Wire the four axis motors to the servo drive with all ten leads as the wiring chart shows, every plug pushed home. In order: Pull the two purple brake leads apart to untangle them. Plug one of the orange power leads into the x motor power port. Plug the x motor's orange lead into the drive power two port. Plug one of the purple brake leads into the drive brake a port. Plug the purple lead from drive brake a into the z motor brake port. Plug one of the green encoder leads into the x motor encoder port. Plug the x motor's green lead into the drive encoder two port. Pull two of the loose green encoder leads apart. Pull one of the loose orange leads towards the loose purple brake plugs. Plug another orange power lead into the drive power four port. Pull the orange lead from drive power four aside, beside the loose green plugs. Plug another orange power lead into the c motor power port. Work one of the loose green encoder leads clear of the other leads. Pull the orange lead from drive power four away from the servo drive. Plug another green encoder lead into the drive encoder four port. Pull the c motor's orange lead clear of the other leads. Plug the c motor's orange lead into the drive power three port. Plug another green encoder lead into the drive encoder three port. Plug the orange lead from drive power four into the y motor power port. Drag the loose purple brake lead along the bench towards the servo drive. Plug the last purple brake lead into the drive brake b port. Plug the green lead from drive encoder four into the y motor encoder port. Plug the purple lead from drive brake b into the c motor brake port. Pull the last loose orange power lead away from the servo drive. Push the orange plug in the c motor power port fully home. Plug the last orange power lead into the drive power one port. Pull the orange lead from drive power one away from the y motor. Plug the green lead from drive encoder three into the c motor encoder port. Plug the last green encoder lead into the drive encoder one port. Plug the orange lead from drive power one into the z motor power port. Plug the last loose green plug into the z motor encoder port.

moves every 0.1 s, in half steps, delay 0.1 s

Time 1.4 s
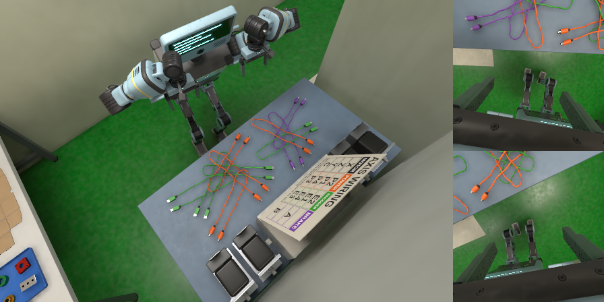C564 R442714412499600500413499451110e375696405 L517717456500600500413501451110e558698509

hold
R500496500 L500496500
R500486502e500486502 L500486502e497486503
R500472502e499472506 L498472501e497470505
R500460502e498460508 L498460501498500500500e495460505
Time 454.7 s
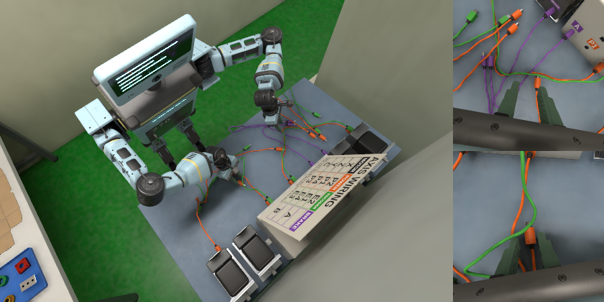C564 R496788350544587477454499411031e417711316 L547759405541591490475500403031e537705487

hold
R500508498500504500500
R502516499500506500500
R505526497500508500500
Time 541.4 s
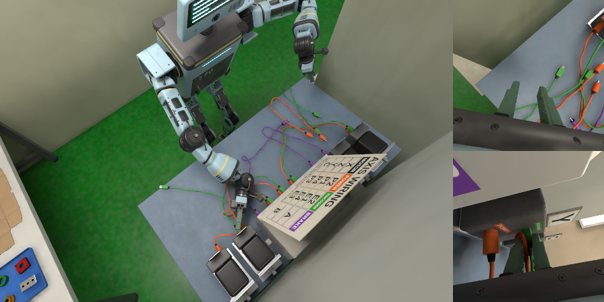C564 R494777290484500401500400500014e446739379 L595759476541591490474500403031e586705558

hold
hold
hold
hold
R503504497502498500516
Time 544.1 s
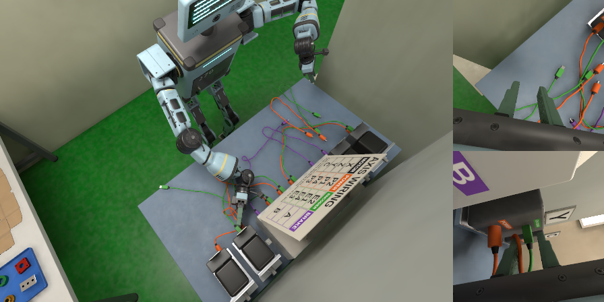C564 R495777295485501401500400499030e442737378 L595759476541591490474500403031e586705558

R503498511
R503498511
R505498514498500500500
R505500514
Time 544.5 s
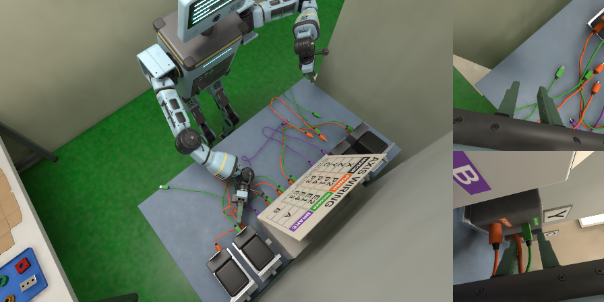C564 R495776297485501401500400499030e442737377 L595759476541591490474500403031e586705558

R505500514
R505498514
R507498514
R509498515
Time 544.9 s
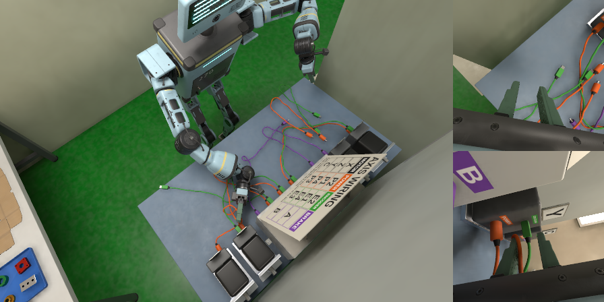C564 R495776299484500401501400500030e441737377 L595759476541591490474500403031e586705558

R502500499500500500500
R503500495
R506502501500498498500
hold
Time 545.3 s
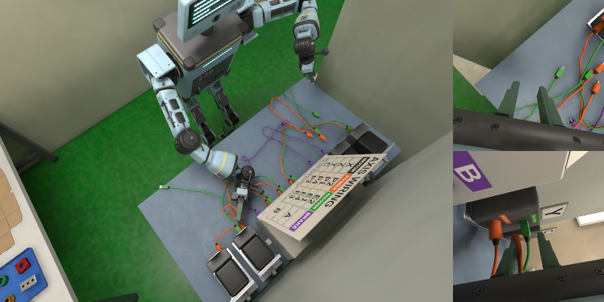C564 R495776299484499401501400500030e441737377 L595759476541591490474500403031e586705558

hold
hold
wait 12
R505500503502498499500
hold
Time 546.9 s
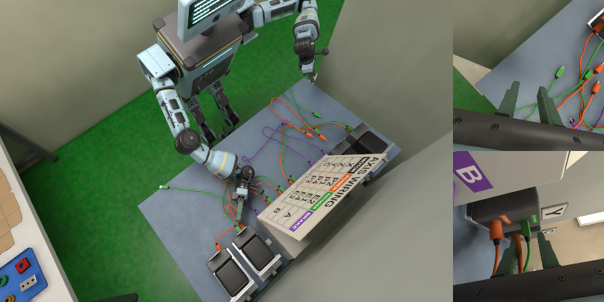C564 R495776299484500401500400500030e441737377 L595759476541591490474500403031e586705558

R502500507505500497500
R498502510507500498500
R496500509509500498500
R496500509509500498500
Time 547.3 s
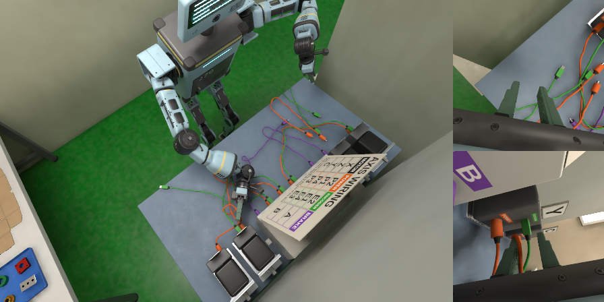C564 R494776300483503401500400497030e439736375 L595759476541591490474500403031e586705558

R496500509509500498500
R494500509509500498500
R494500509509500498500
R494500509509500498500
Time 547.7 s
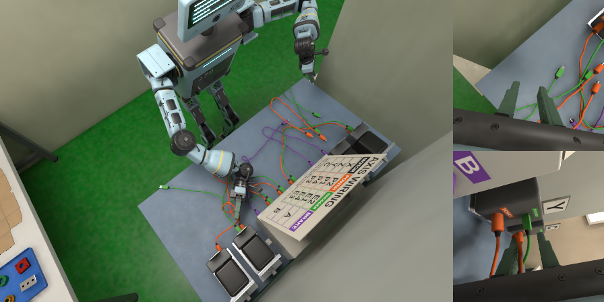C564 R492776302483510402499400490030e435734374 L595759476541591490474500403031e586705558

R494500509509502498500
R494500509509502498500
R494502509509500498500
R492500508509500498500
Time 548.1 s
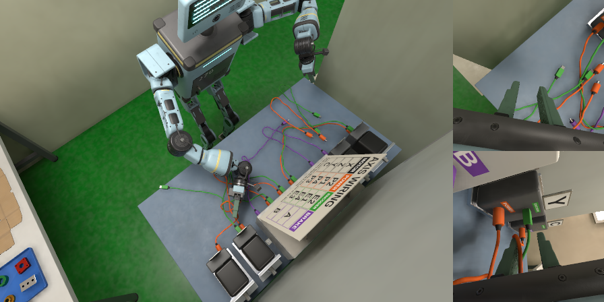C564 R491776303482515403498401485030e433733373 L595759476541591490474500403031e586705558

R493500511509502498500
R495500511509502498500
R495500511511502497500
R497498512511502497500
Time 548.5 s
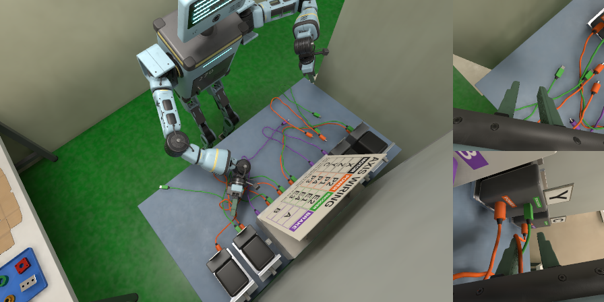C564 R489776305481523404496403478030e430731371 L596759476541591490474500403031e586705558

R495498511509504498500
R493500511509504498500
R494500509511502499500
R494498509511502499500
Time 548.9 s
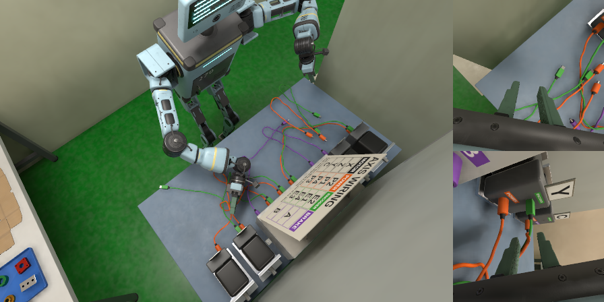C564 R488776308479530407494405471030e428730371 L596759476541591490474500403031e586705558

R493498511509504498500
R495498511509502498500
R493500511511502497500
R493500511511504497500
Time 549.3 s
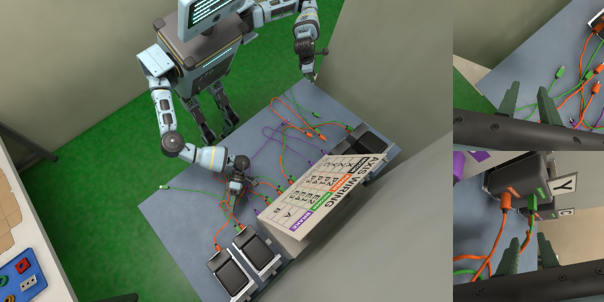C564 R487776310479537410492407464030e426729370 L596759476541591490474500403031e586705558

R493500511509504498500
R495498511509502498500
R498498510509502498500e497488497
R500496508506502499500
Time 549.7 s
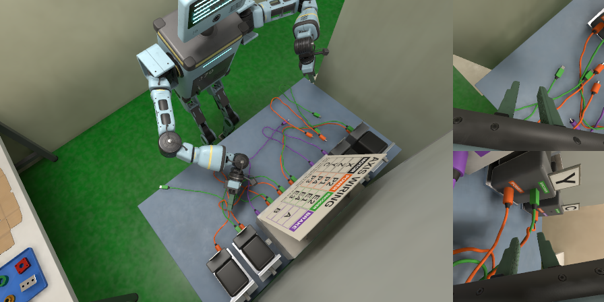C564 R485776312477544413489410457030e424728369 L596759476541591490474500403031e586705558

R502494509504502499500
R501494511505502497500
R500494510505502497500
R500494508506500499500
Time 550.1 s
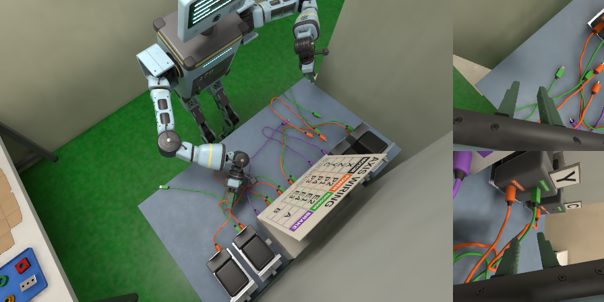C564 R486775314477547415487412454030e424727369 L596759476541591490474500403031e586705558

R502494509506500499500
R502494509504502499500
R502496509504502499500
R504496509504502499500
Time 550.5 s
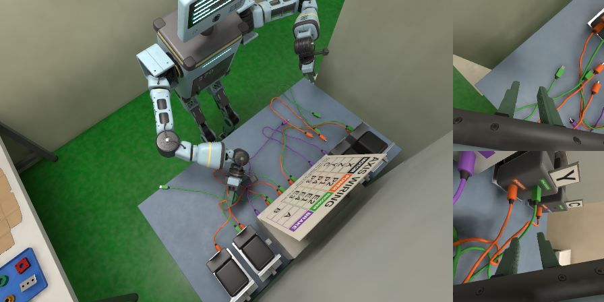C564 R486773316476551417486414451030e424726369 L596759476541591490474500403031e586705558

R502494509504502499500
R502494509505502497500
R502494509505502497500
R502496509504500499500
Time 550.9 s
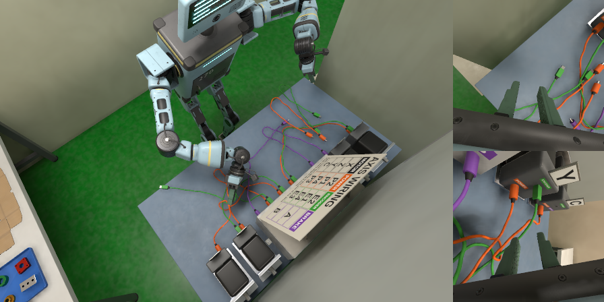C564 R486772318476555420484416448030e424725369 L596759476541591490474500403031e586705558

R502496507504500499500
R501496504
R500498502
hold
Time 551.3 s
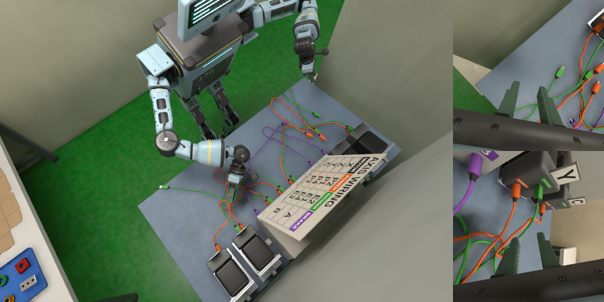C564 R487771320476557421484418446030e424725369 L596759476541591490474500403031e586705558

hold
R511496515502496499500
R523490532507492496500
R541484558513486489500
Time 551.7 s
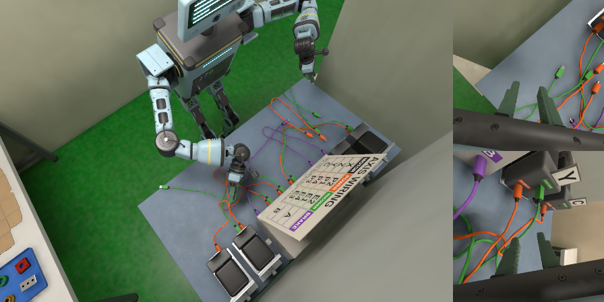C564 R489770323479559422484419443030e424724369 L596759476541591490474500403031e586705558

R557482580516478483500e502490499
R567488595521472482500e506492499
R572496600525470483500e510500502
R573502606529466482500e514508503
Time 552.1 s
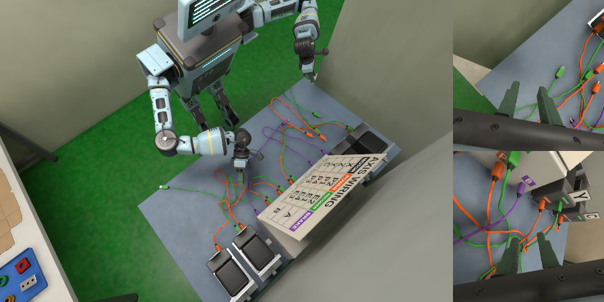C564 R501767340499570428486429431030e424723369 L595759476541591490474500403031e586705558

R575504607529464482500e516508504
R572506608531464485500
R572502608532464487500
R570504610531462489500
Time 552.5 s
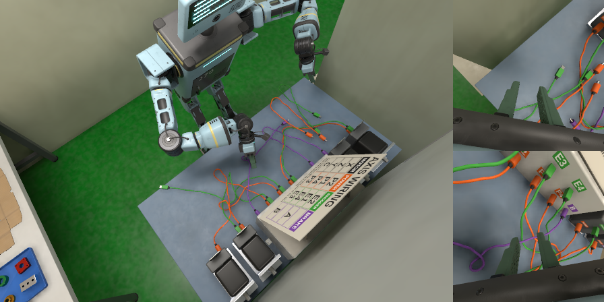C564 R518768367527584452502450413030e430726370 L595759476541591490474500403031e586705558

R571504612531462491500
R569504612531462493500e540510514
R568502609532460494500
R565498611532458496500
